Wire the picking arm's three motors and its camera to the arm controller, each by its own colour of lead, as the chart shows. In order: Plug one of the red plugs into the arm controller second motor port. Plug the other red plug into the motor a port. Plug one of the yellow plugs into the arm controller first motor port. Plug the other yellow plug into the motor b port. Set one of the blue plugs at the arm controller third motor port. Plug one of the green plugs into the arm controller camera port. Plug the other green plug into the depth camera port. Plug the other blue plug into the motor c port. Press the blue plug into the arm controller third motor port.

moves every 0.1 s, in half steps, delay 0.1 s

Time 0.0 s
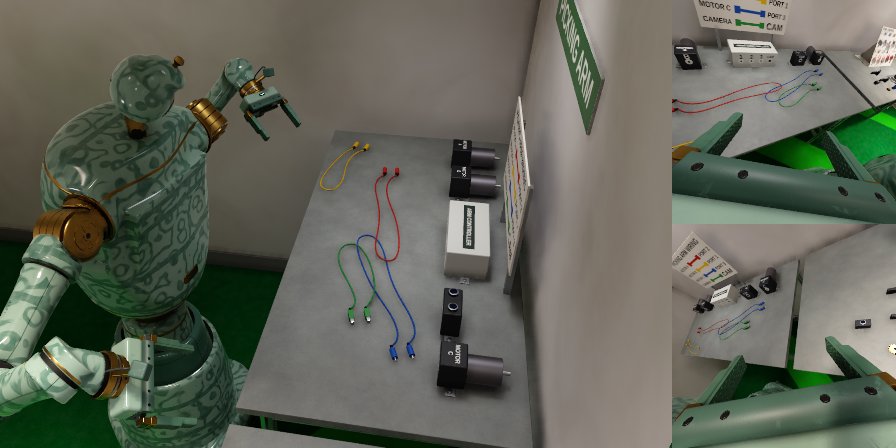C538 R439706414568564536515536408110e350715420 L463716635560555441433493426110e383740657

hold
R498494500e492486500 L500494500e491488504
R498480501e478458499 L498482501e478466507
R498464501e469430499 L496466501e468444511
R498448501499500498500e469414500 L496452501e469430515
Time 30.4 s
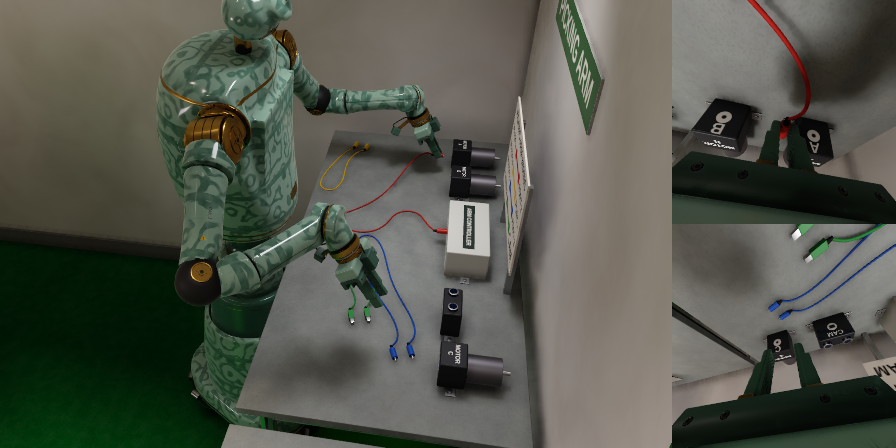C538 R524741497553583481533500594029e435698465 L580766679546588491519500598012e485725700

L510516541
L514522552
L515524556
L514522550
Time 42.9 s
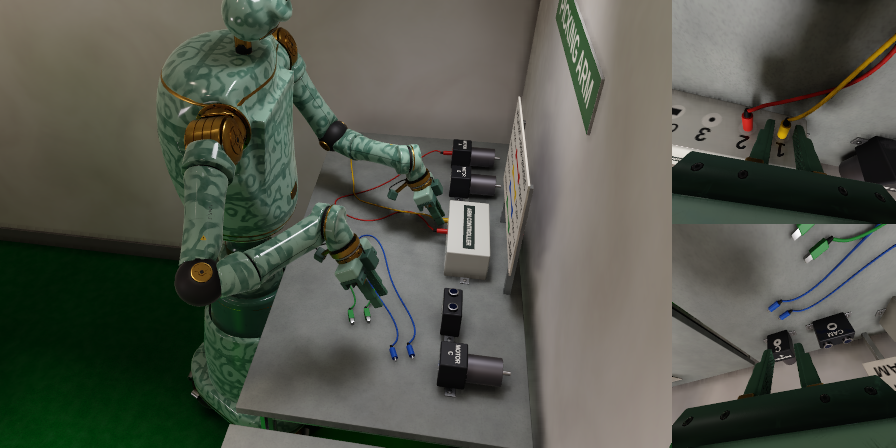C538 R524741497553583481533500594029e435698465 L572771603547588491518500598026e497734660

L452436548497486505500
L446450578493480505500e452518538
L446474600491474506500e442516556
L448492612489470504500
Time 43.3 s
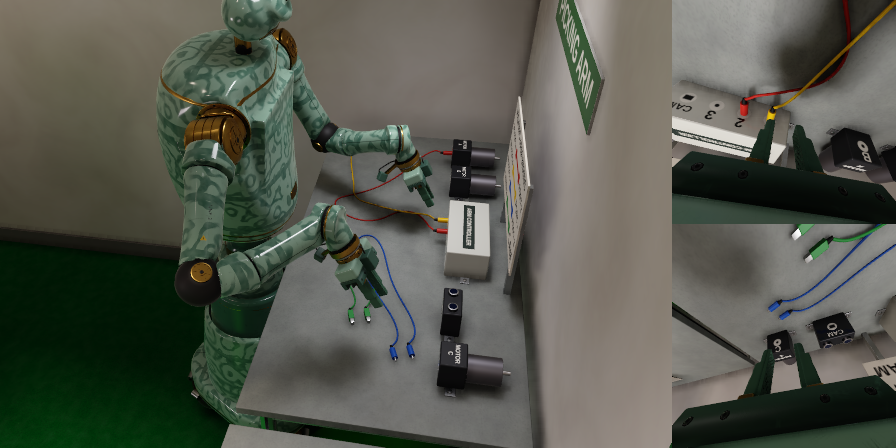C538 R524741497553583481533500594029e435698465 L563760612546588492510503599026e490737664

L451500615487468505500
L453504615488466502500
L453504615488462500500
L453502617490460500500
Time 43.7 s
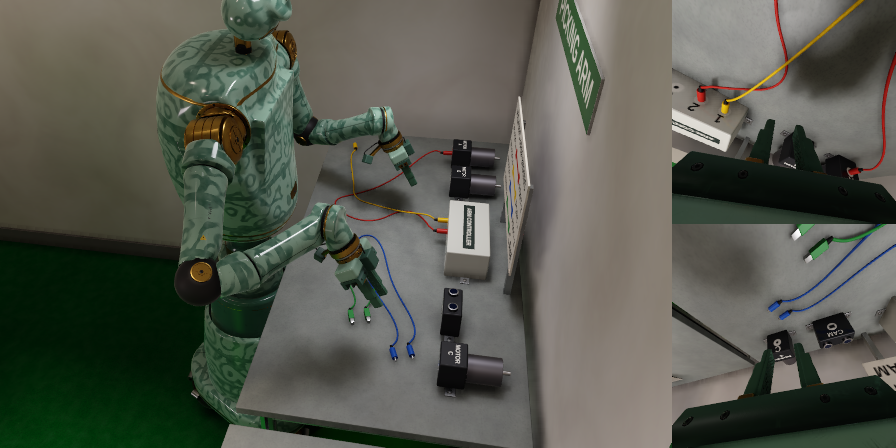C538 R524741497553583481533500594029e435697465 L552759639546589495484513598026e470739681

L453502617492460500500
L453504617496458501500
L452504619500456502500
L452502621505454505500e440484526
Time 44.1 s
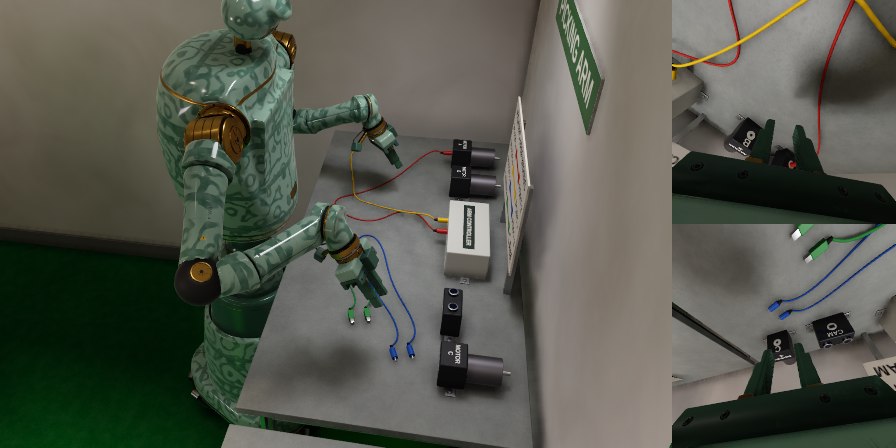C538 R524741497553583481533500594029e435697465 L542760663546589504457518588026e454736690

L450504622508454509500
L448504622510456510500
L446504622512456512500
L448506622514458510500
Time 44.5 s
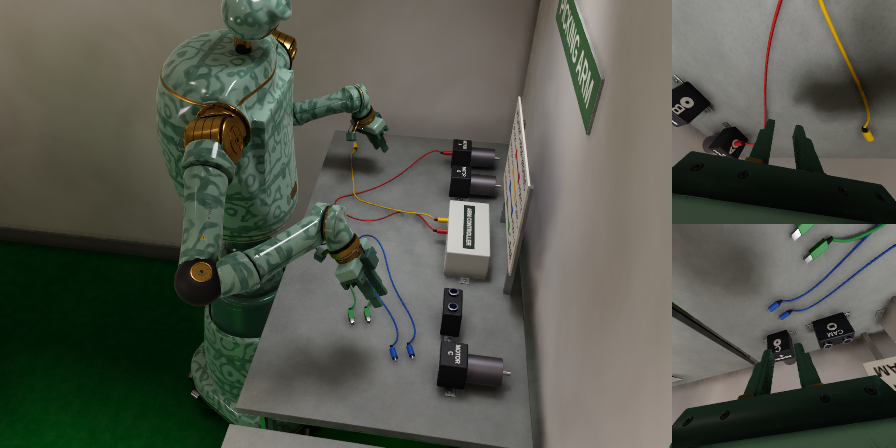C538 R524741497553583481533500594029e435697465 L533760685538590519434512574026e446733693

L450510620514460508500
L449520616511464506500e464480515
L455530602511470504500e465478517
L466534576509478502500
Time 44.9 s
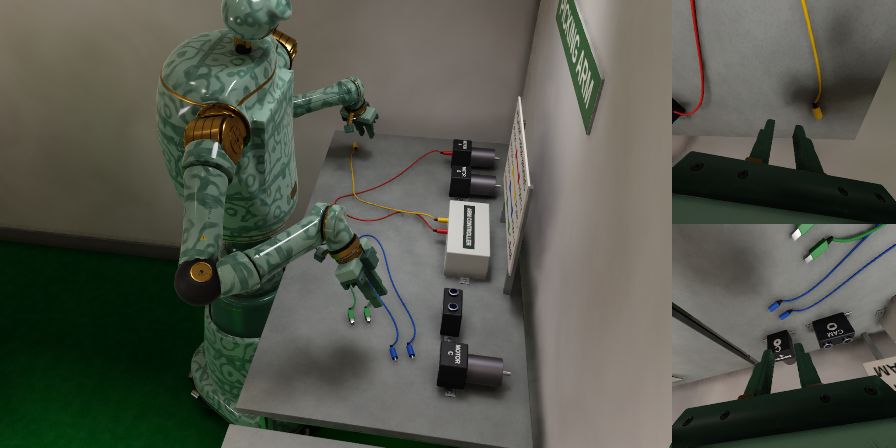C538 R524741497553583481533500594029e435697465 L521764712524590538414502551026e437729696

L478528545504488499500
L490516520502494500500
hold
hold
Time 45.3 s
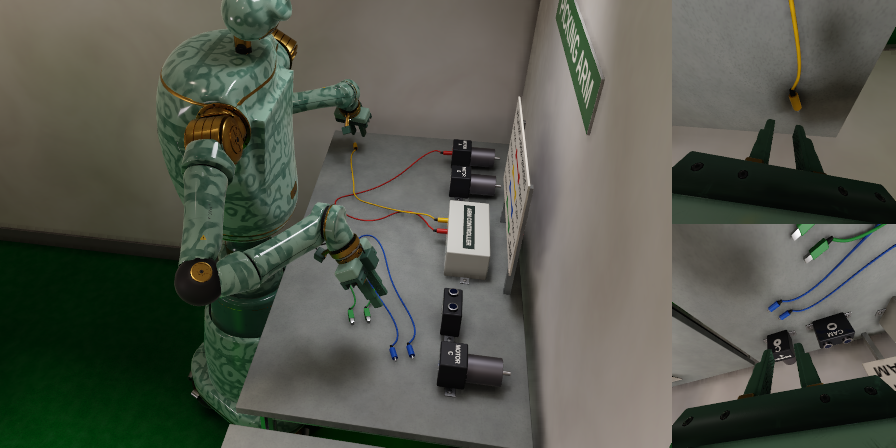C538 R524741497553583481533500594029e435697465 L517768721521588542410500544026e435728697

hold
L498500498500492500500
L495500497498484500500
L493500495498468500500
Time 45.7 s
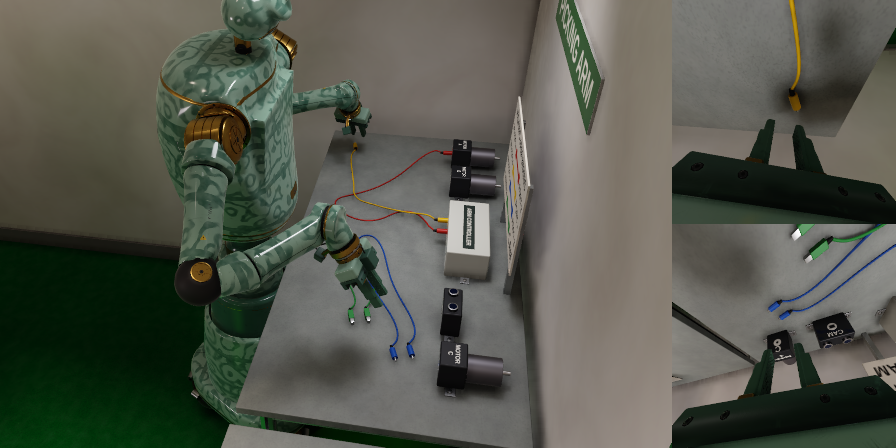C538 R523741497553583481533500594029e435697465 L517768720519588543409500541026e436729695

L491500496498454500500
L491500494500448500500
L489500494502450500500e548538440
L491500494502460500500e538526454
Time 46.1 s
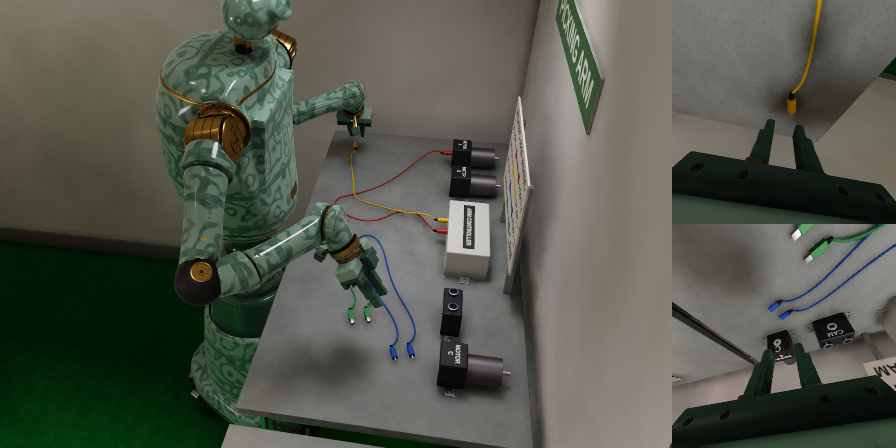C538 R524741497553583481533500594029e435697465 L516769719507589545401500515026e442736686

L493500497502474500500
hold
L498498500500496500500
hold
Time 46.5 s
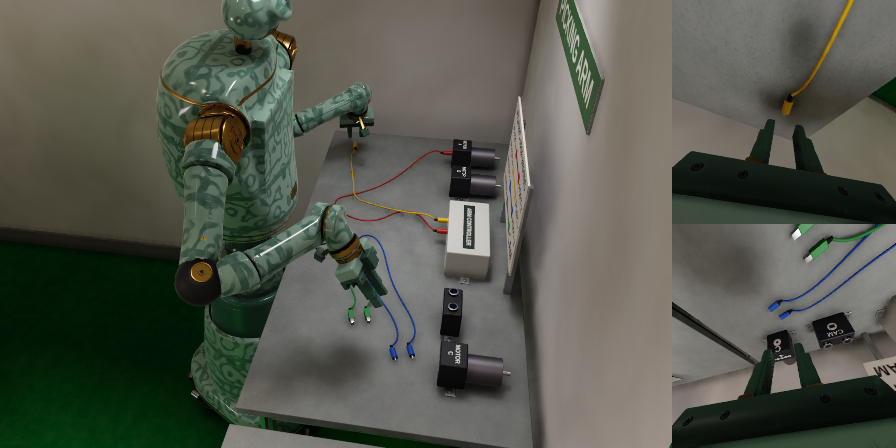C538 R524741497553583481533500594029e435698465 L514769718498588547400500495026e448740679

hold
L500510500
L498520502
L499534504
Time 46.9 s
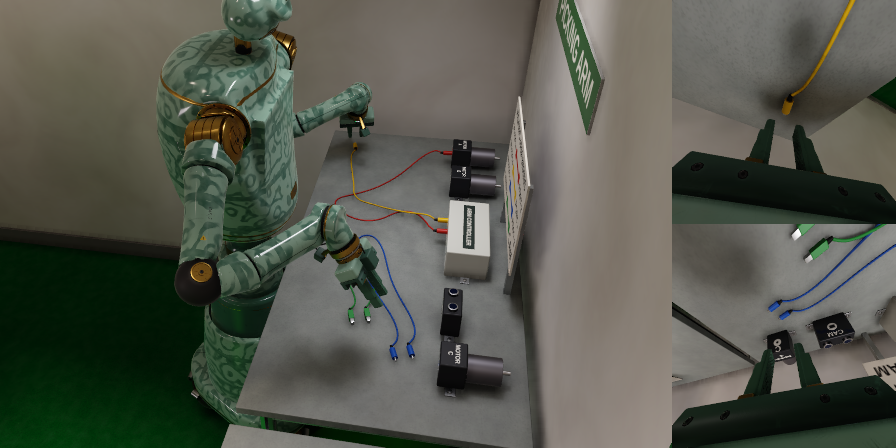C538 R524741497553583481533500594029e435698465 L514769718497588547400500494026e448740679

L499542504
L498542502500498500500
L498536502e493492516
L500528500500500500500
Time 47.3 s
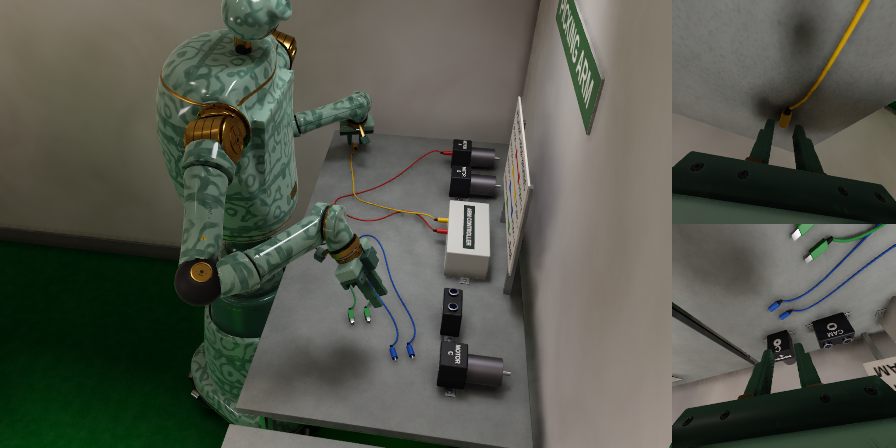C538 R524741497553583481533500594029e435698465 L514777719497588547400500493026e446739681

L500520500
hold
L500508500
hold
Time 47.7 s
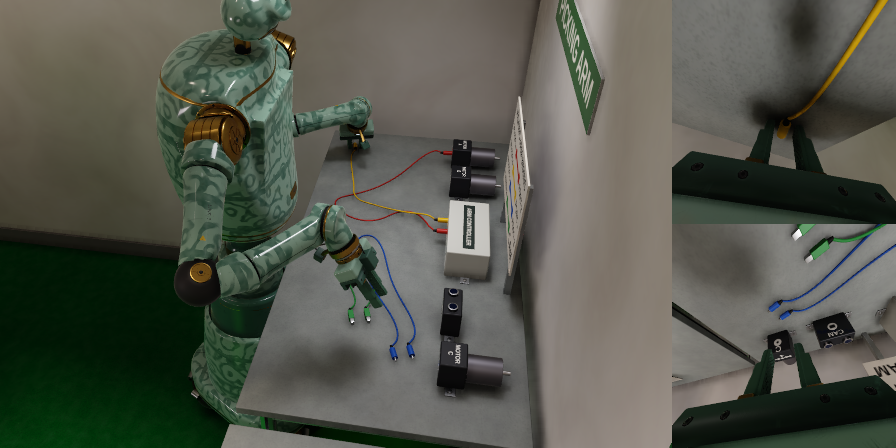C538 R523741496553583481533500594029e435697465 L514780719497588548400500493026e445738683

hold
L500504498
L500500498
L500500498498498498500
L500500498500498500473
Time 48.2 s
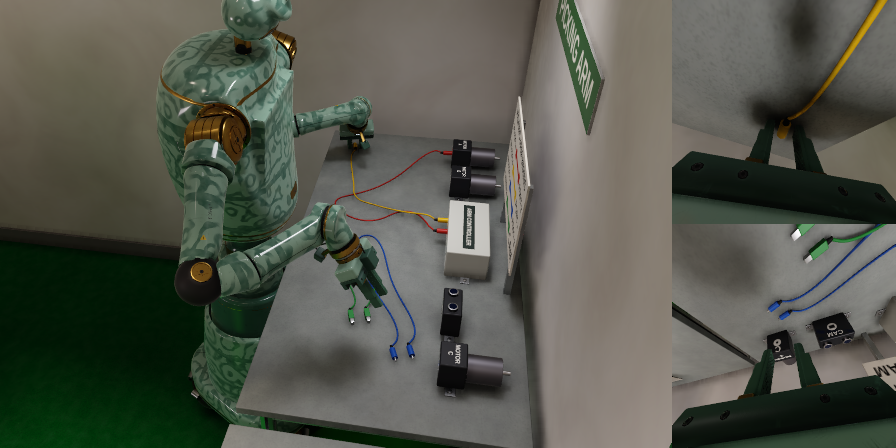C538 R524741497553583481533500594029e435698465 L514780719496588547400500493026e445738683

hold
hold
hold
L502496502
L508486500
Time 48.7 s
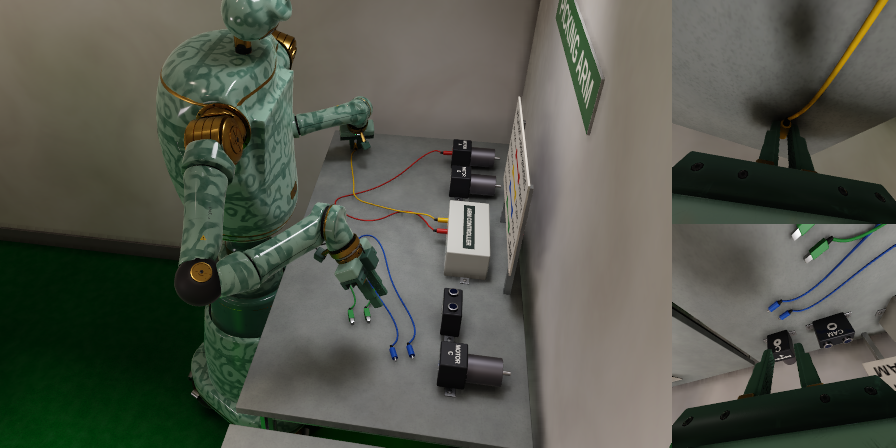C538 R524741497553583481533500594029e435697465 L514780719496588547400499493012e445738682

L518470497498502498500
L536448487494516499500
L553430478489532498500e540504505
L566432463487548494500e536498518
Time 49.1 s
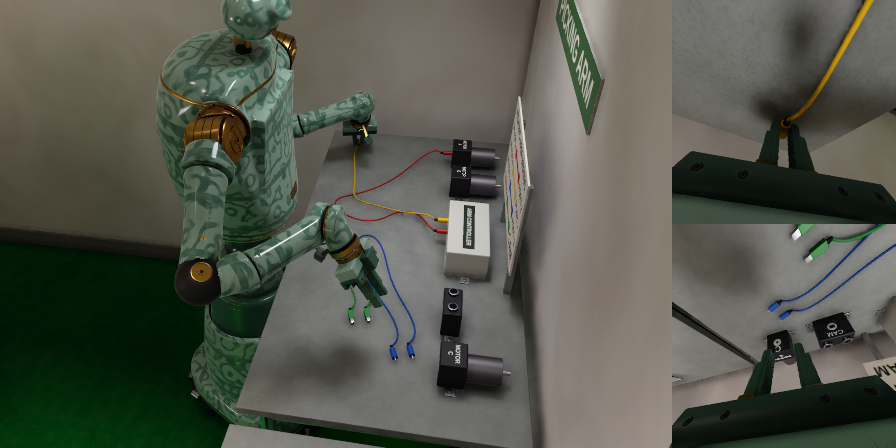C538 R524741497553583481533500594029e435698465 L520773717500590545400500500012e451739681

L574446449484558493500e530492527
L572468441488564492500
L571482435492566491500
L566490432497566493500
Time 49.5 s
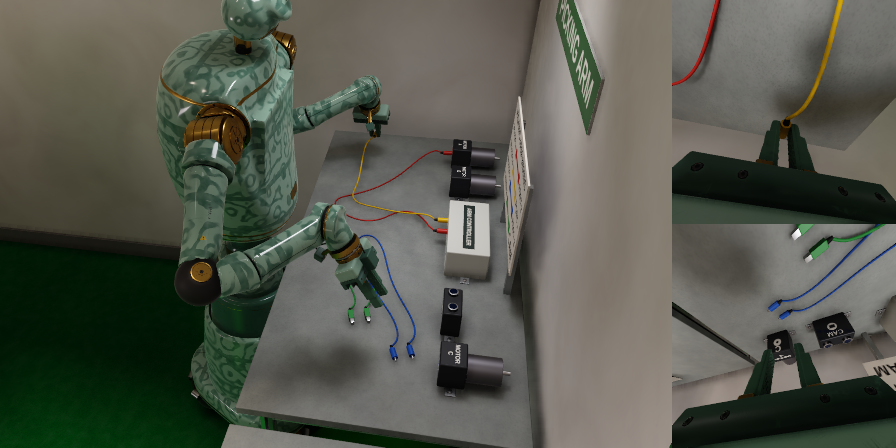C538 R524741497553583481533500594029e435697465 L533763708518592534407506535012e456738686

L564492433501566494500
L562496433504566497500
L562496433506566501500
L562496431509566502500
